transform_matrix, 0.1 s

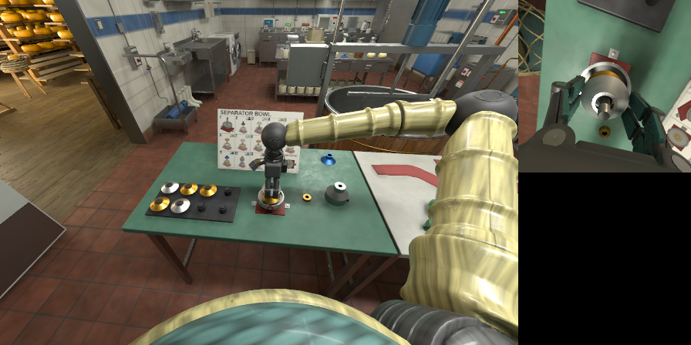R 598 -211 114, 0 0 -100, 93 -36 0, 73. Head -16 42. Camera 130 -24 652, 71 -20 -68, -28 -96 0
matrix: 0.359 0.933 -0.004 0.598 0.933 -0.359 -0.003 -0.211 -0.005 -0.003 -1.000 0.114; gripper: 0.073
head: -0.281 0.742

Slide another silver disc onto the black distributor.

matrix: 0.359 0.933 -0.001 0.597 0.933 -0.359 -0.003 -0.211 -0.003 0.000 -1.000 0.094; gripper: 0.065
